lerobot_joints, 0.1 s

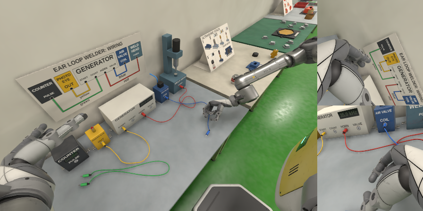R joints 32 76 -66 123 -155 18 -72, 444 -177 61, -4 74 -68, 100 -2 -9, 9, tips 17 33 122, 18 70 124, 6 47 80, -11 43 71. L joints 14 54 38 121 -107 82 -73, 534 385 475, 62 -77 -14, -66 -61 44, 104, tips 9 10 133, 25 -112 135, 6 -113 135, -11 -113 131. Torso joints 744. Base. Camera 242 347 704, 54 -45 -71, -69 -72 -7
{"right_j1.pos": 32.3, "right_j2.pos": 75.9, "right_j3.pos": -66.0, "right_j4.pos": 122.9, "right_j5.pos": -155.2, "right_j6.pos": 17.7, "right_j7.pos": -72.3, "right_grip.pos": 9, "right_thumb_x.pos": 16.8, "right_thumb_y.pos": 33.0, "right_thumb_z.pos": 121.8, "right_index_x.pos": 18.3, "right_index_y.pos": 69.8, "right_index_z.pos": 124.0, "right_middle_x.pos": 6.4, "right_middle_y.pos": 46.9, "right_middle_z.pos": 79.8, "right_ring_x.pos": -10.7, "right_ring_y.pos": 43.4, "right_ring_z.pos": 71.2, "left_j1.pos": 13.6, "left_j2.pos": 53.9, "left_j3.pos": 38.4, "left_j4.pos": 120.9, "left_j5.pos": -107.4, "left_j6.pos": 81.6, "left_j7.pos": -72.9, "left_grip.pos": 100, "left_thumb_x.pos": 8.8, "left_thumb_y.pos": 9.9, "left_thumb_z.pos": 133.1, "left_index_x.pos": 24.9, "left_index_y.pos": -112.5, "left_index_z.pos": 134.8, "left_middle_x.pos": 6.5, "left_middle_y.pos": -112.6, "left_middle_z.pos": 135.3, "left_ring_x.pos": -11.4, "left_ring_y.pos": -113.3, "left_ring_z.pos": 131.3, "t1.pos": 743.7, "forward.pos": 0.0, "left.pos": 0.0, "turn_left.pos": 0.0}

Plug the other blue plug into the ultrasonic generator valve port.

{"right_j1.pos": 31.8, "right_j2.pos": 77.0, "right_j3.pos": -68.3, "right_j4.pos": 121.7, "right_j5.pos": -153.3, "right_j6.pos": 10.5, "right_j7.pos": -80.2, "right_grip.pos": 9, "right_thumb_x.pos": 16.6, "right_thumb_y.pos": 32.9, "right_thumb_z.pos": 121.8, "right_index_x.pos": 18.3, "right_index_y.pos": 69.4, "right_index_z.pos": 123.9, "right_middle_x.pos": 6.2, "right_middle_y.pos": 47.2, "right_middle_z.pos": 79.3, "right_ring_x.pos": -10.8, "right_ring_y.pos": 43.6, "right_ring_z.pos": 71.0, "left_j1.pos": 13.6, "left_j2.pos": 53.9, "left_j3.pos": 38.4, "left_j4.pos": 120.9, "left_j5.pos": -107.4, "left_j6.pos": 81.6, "left_j7.pos": -72.9, "left_grip.pos": 100, "left_thumb_x.pos": 8.8, "left_thumb_y.pos": 9.9, "left_thumb_z.pos": 133.1, "left_index_x.pos": 24.9, "left_index_y.pos": -112.5, "left_index_z.pos": 134.8, "left_middle_x.pos": 6.5, "left_middle_y.pos": -112.5, "left_middle_z.pos": 135.3, "left_ring_x.pos": -11.4, "left_ring_y.pos": -113.3, "left_ring_z.pos": 131.3, "t1.pos": 744.3, "forward.pos": 0.0, "left.pos": -0.1, "turn_left.pos": 0.0}
